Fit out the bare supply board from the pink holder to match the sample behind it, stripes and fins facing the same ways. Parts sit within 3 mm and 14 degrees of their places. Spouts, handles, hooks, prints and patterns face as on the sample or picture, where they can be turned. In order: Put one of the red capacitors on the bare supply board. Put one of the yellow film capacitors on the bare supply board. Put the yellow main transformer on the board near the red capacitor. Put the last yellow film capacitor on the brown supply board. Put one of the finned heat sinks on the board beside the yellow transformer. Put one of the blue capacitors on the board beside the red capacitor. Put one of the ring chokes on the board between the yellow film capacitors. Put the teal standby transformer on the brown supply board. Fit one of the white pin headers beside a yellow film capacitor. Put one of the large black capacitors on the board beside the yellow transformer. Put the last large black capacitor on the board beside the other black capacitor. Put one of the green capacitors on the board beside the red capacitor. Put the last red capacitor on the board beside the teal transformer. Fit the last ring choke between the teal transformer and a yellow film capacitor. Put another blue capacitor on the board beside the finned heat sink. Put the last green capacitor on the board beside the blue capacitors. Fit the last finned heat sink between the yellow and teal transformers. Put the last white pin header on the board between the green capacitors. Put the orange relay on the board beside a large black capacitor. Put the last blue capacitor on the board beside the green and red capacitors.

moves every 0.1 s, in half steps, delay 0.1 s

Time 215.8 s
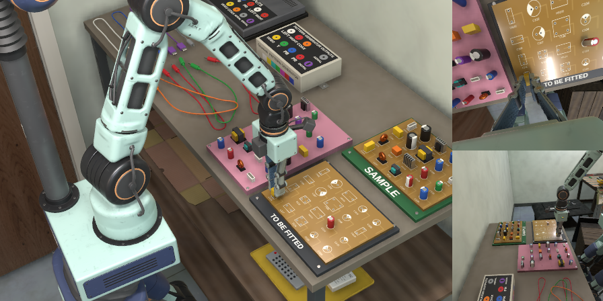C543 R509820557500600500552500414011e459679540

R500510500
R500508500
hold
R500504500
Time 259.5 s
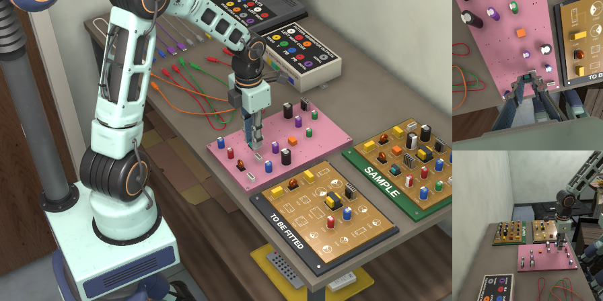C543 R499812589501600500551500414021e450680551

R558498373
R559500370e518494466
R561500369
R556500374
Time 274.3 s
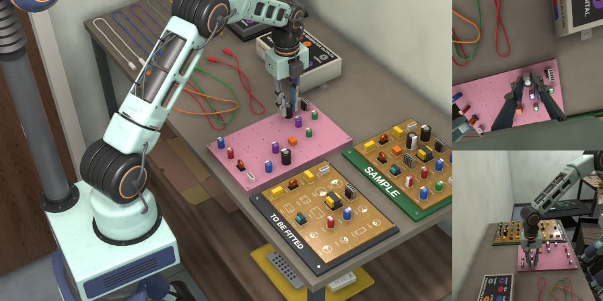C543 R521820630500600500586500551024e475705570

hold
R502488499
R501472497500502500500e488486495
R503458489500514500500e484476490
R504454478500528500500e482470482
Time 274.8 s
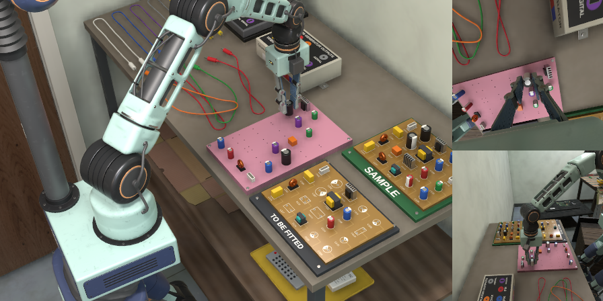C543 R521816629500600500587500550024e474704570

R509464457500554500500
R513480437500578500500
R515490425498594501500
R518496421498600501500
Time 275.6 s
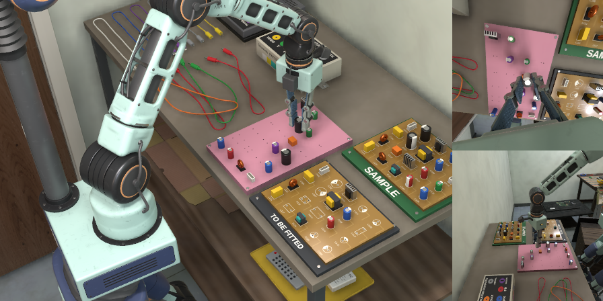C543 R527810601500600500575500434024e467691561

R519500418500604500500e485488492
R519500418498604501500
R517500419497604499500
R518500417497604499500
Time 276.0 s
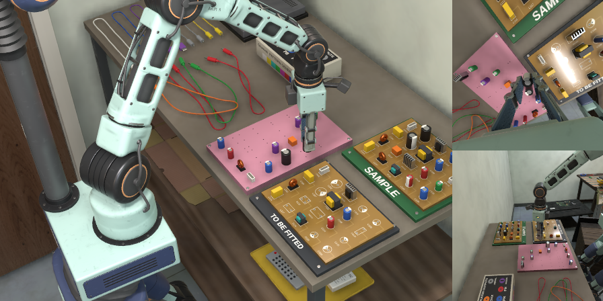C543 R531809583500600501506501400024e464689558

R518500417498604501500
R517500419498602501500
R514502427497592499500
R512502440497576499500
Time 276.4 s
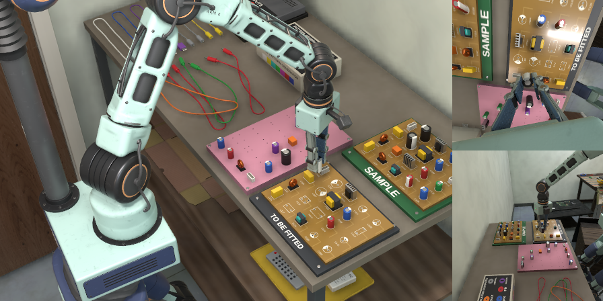C543 R534810565500600500436500423024e464688557

R508504460500552500500
R505506479500526500500
R502514495
R500524500
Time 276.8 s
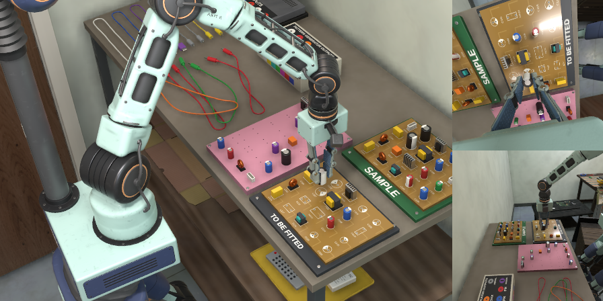C543 R536811558500600500414500449024e465688557

R500526500500500500500
R502520499
R500512500
R500506500
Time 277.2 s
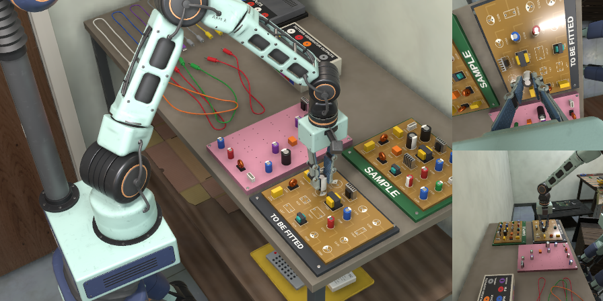C543 R536816558500600500414500449024e467690558

hold
R500502500
hold
hold
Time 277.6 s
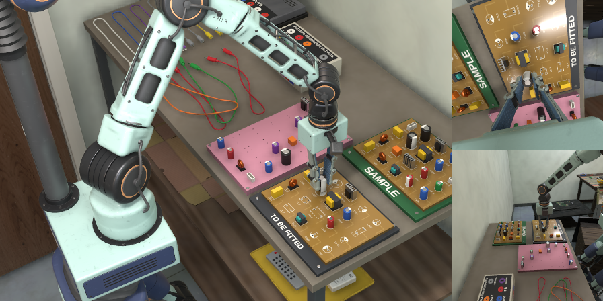C543 R536816558500600500414500449024e468691558

hold
R500502500
R498504501
R498508501
R500510500
R500512500
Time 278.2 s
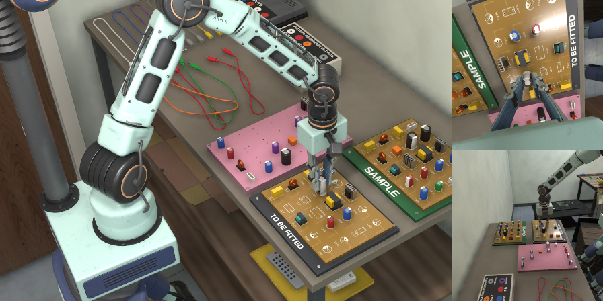C543 R536817558500600500414500449024e468691559

R500510500
hold
hold
hold
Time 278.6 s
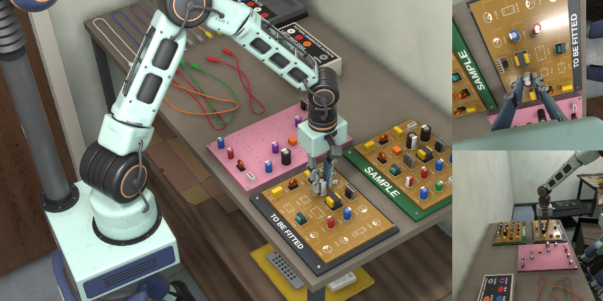C543 R536819558500600500414500449024e469692559

R500508500
R500512500
R500512500
R500514500
hold
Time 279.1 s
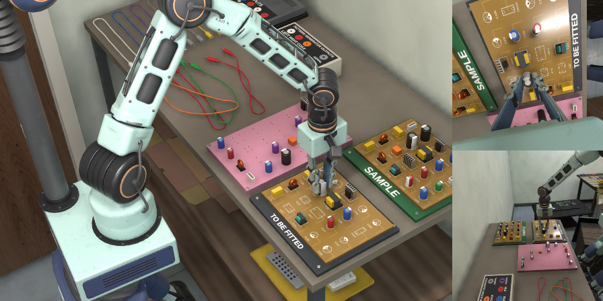C543 R536819558500600500414500449024e469692559

hold
R500508500500500500510
R500502500500500500508
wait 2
R500498500
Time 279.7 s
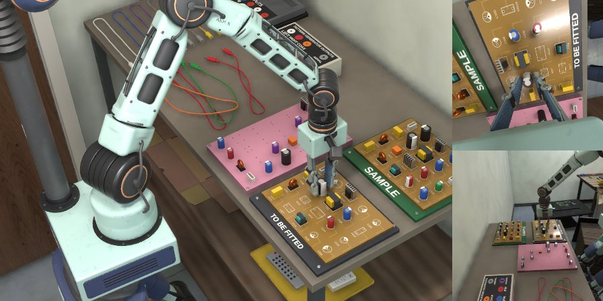C543 R536819558500600500414500449032e469692559

hold
hold
hold
R500488500
R501474502
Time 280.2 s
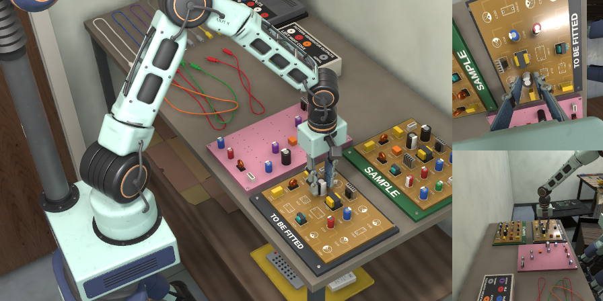C543 R536819558500600500414500449032e469692559

R497462504500498500500
R492458511500492500500
R478466532500474500500e468484499
R460482557498452501500
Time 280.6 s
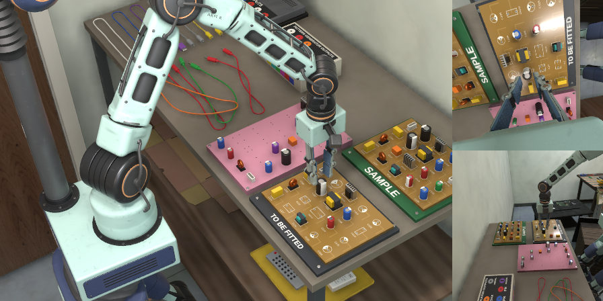C543 R534811560501600500417501445032e465688557

R442494584498432501500
R433498598500420500500
R440500588500428500500
R451502570500442500500
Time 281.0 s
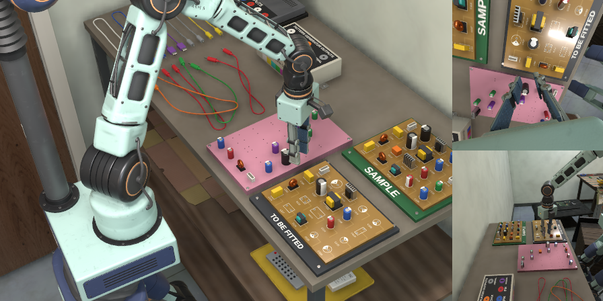C543 R522809578501600500455500411032e457685557

R472506542501466502500
R489510517501486502500
R498512505
R500512500
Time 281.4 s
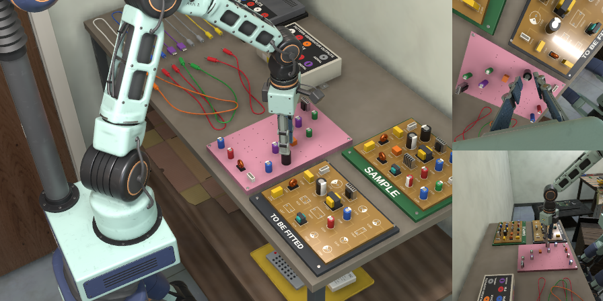C543 R517811586500600499476500403032e455685559

R500508500
R500506500
R500502500
hold
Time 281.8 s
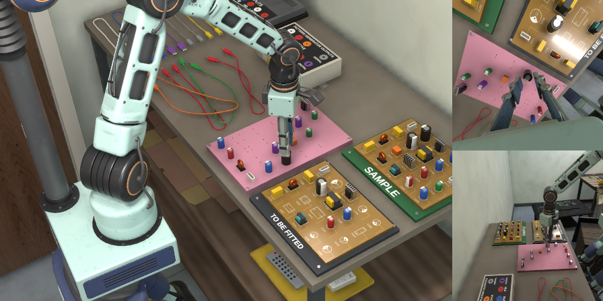C543 R517813586500600500475500403032e455686559

hold
R500512500
R500526500
R500532500
R499528498
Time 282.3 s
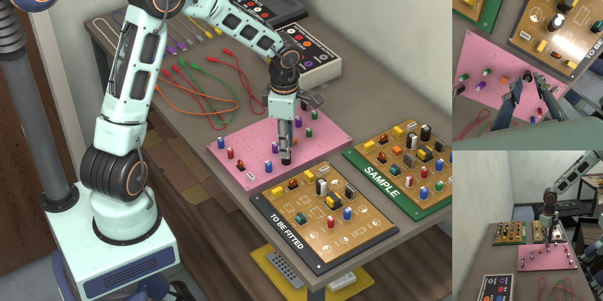C543 R517815586500600500475500403032e457687561

R500520500
R500514500
hold
hold
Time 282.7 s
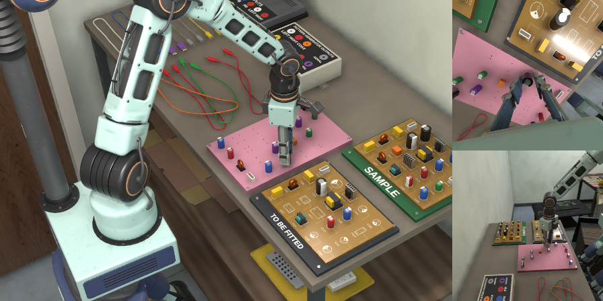C543 R517820586500600500475500403032e459689562

R500500500502500499485
hold
hold
hold
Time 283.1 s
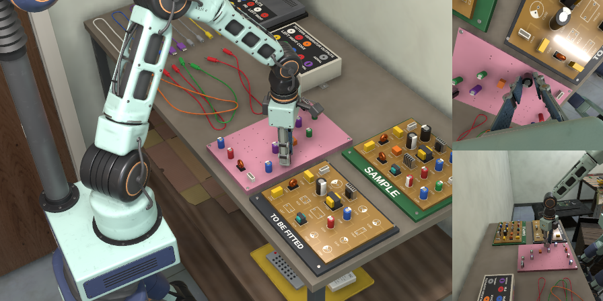C543 R517820586501600500475500403024e459689562

hold
hold
R500500500500500500490
hold
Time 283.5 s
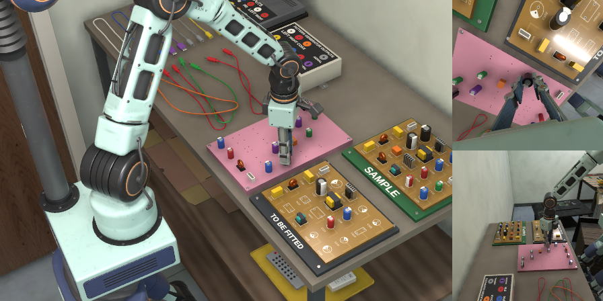C543 R517820586501600500475500403023e459689562

hold
hold
hold
R500488500
R502476499
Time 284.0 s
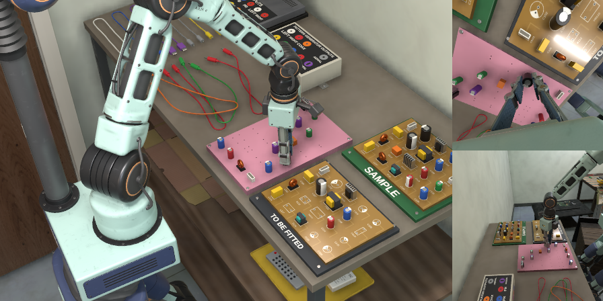C543 R517820586500600500475500403023e459689562

R513466491
R529462478
R557470457
R580484441
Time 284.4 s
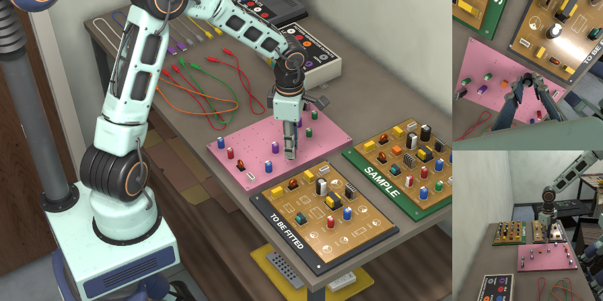C543 R521813582501600500475501403023e458686559

R595496431
R596500428
R576502443
R552502462
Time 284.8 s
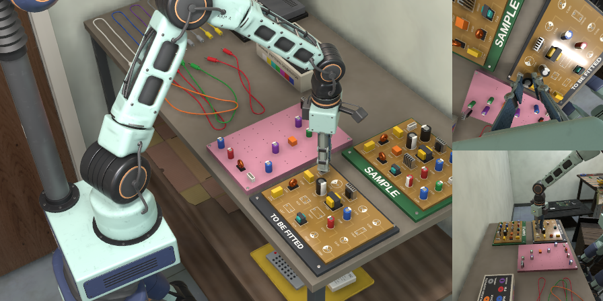C543 R541811568500600500475500403023e469690555

R527510482
R510518493
R502520499
R500516500
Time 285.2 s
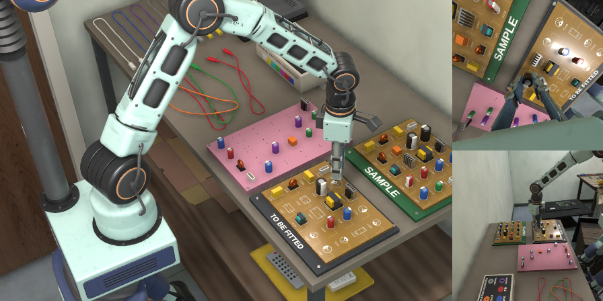C543 R546814564500600500475500403023e475693555

R500510500
R498506501
hold
hold
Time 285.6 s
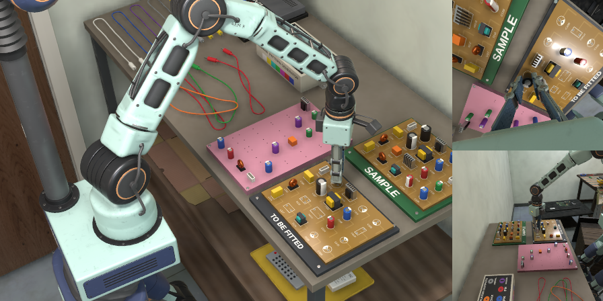C543 R546816564500600500475500403023e476694555

hold
R500502500
R500506500
R500510500e503508510
R500512500
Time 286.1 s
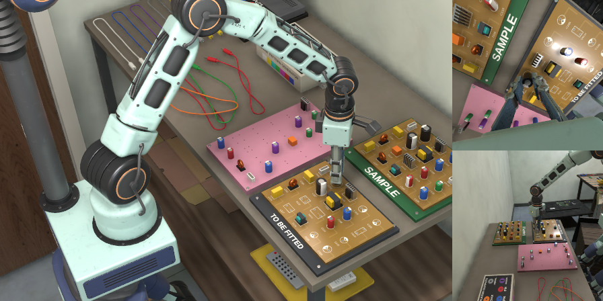C543 R546817564500600500475500403023e476694555

R500510500
R500508500
R500506500
hold
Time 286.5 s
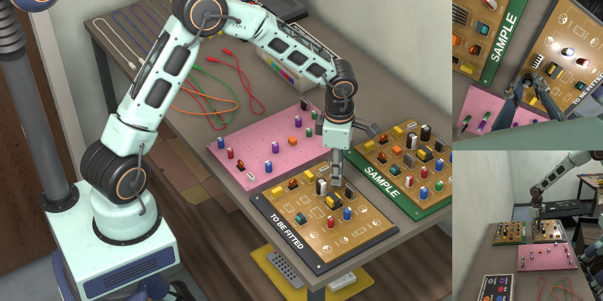C543 R546819564501600500475500403023e476695557

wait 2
R500508500
R500512500
R500514500
hold
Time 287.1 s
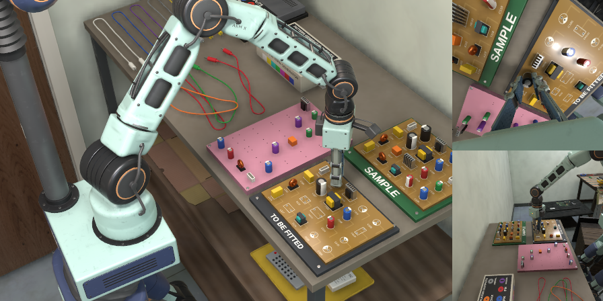C543 R546819564501600500475500403023e477695557

hold
R500508500500500500510
R500504500500500500508
R500500500
R500494500500500500500
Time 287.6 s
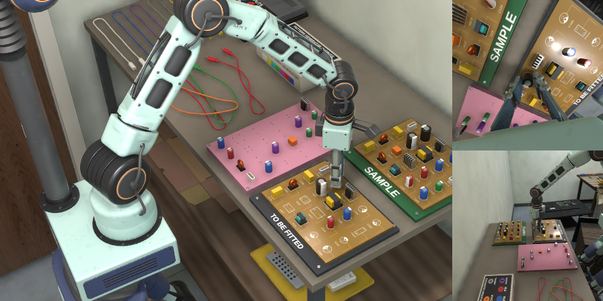C543 R546820564500600500475500403031e477696557

R500498500
hold
hold
hold
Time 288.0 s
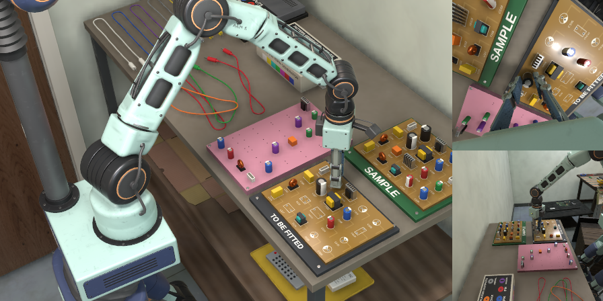C543 R546819564500600500475500403031e477695557

R500486500
R500474500
R500460500
R499456503500498500494
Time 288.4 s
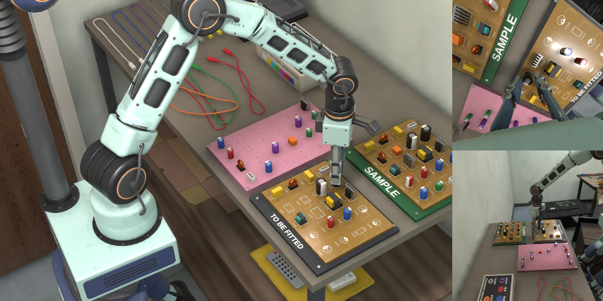C543 R545816564500600500475500403031e475694556

R497466515500492500500
R491482534500484500500
R481494568498468501500
R473498595498452501500
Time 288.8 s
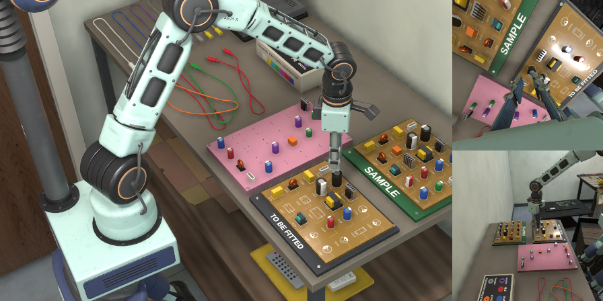C543 R544809569501600500484500401025e472691555

R467500619500440500500
R464502622500438500500
R466504621500440500500
R470508608502448499500
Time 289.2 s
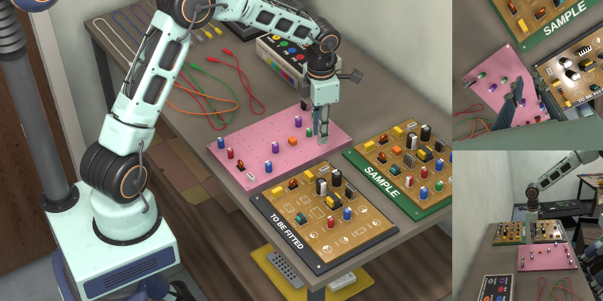C543 R537809594500600499528499404025e469694561

R477516577503462501500
R485522546503476501500
R495526521503488501500
R501522506
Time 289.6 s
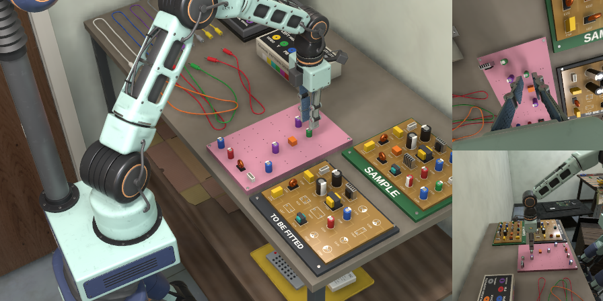C543 R533813609500600500551500414025e470698567

R500514500500500500500
hold
R500502500
hold
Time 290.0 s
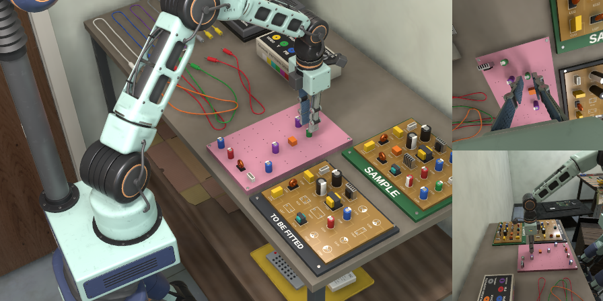C543 R533816609500600500552500414025e471700568

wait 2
R499516498
R499530498
R500530500
R500520500
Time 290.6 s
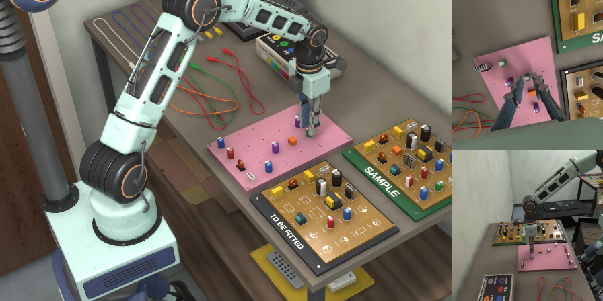C543 R533819609500600500552500414025e472701569

R500508500
hold
hold
R500500500500500500485
R500502500
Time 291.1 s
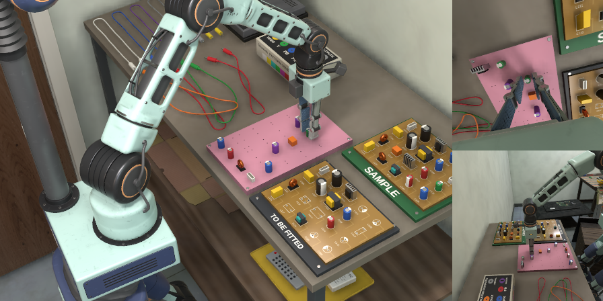C543 R533822609500600500552500414025e472702570

hold
hold
hold
hold
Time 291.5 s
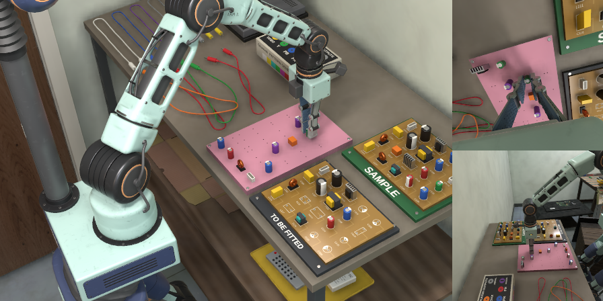C543 R533822609500600500552500414015e472702570

R500500500500500500494
hold
R500500500500500500504
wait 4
R502486499
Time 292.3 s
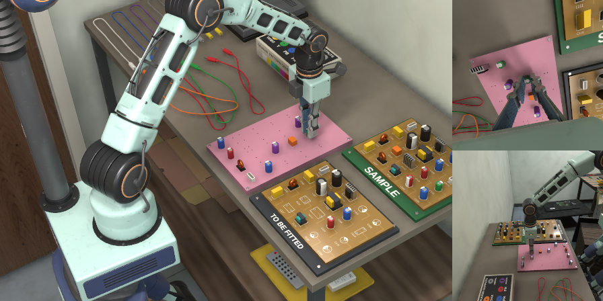C543 R533822609500600500552500414015e472702570

R501468497500502500500e487486496
R502450483500508500500e480474488
R504442464500518500500
R510450427500536500500
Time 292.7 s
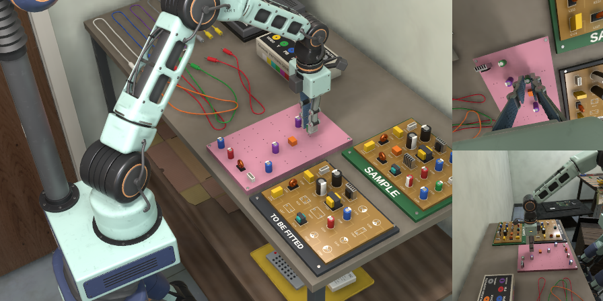C543 R533816608501600500549500413015e470699569

R516468395500552500500
R518484374499562503500
R520494368499566503500
R520500364498570501500
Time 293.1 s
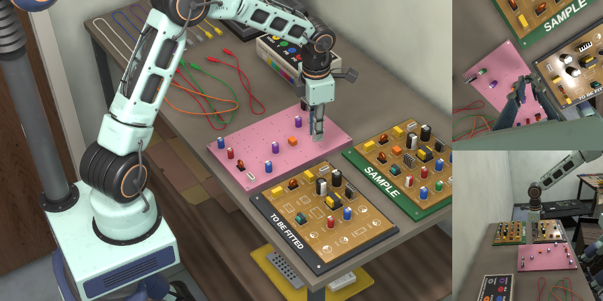C543 R536808587500600501516501401015e467691559

R518500365497568499500
R519500362497570499500
R520502361498570501500
R520500364500568500500
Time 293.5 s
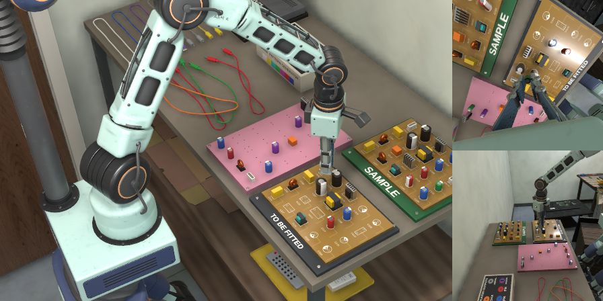C543 R540808558500600500465500406015e468687551

R517500367500566500500e522504477
R516500379497560499500
R514504401498548501500
R510512436498532501500
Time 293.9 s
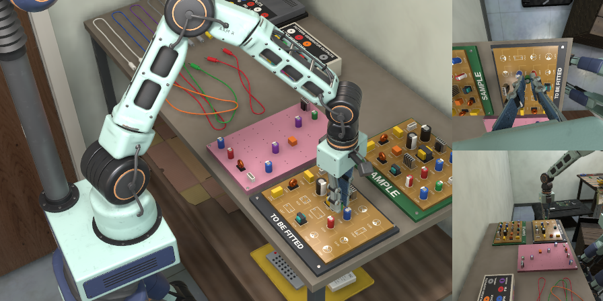C543 R544808529500600501424501435015e473688545

R504520469500516500500
R502530490497506499500
R499536498
R500532500
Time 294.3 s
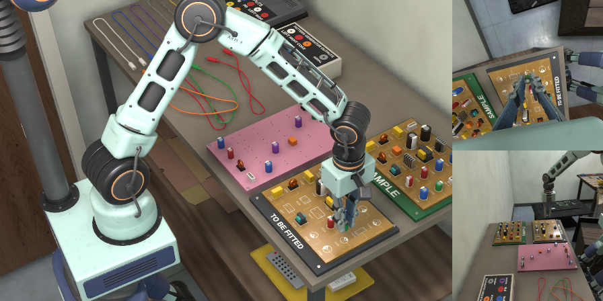C543 R545812520500600500415500448015e478690544

R500526500
R500516500
R501508502
hold
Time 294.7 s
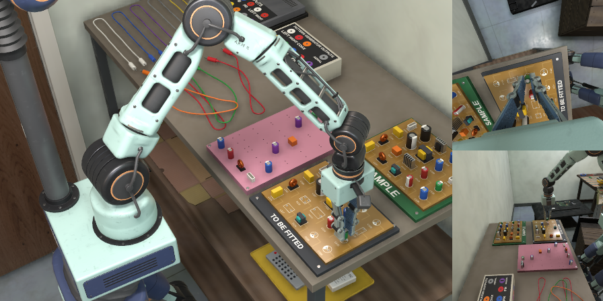C543 R545818520500600499415500448015e481692545

hold
hold
R500502500
R498506501
R498510501
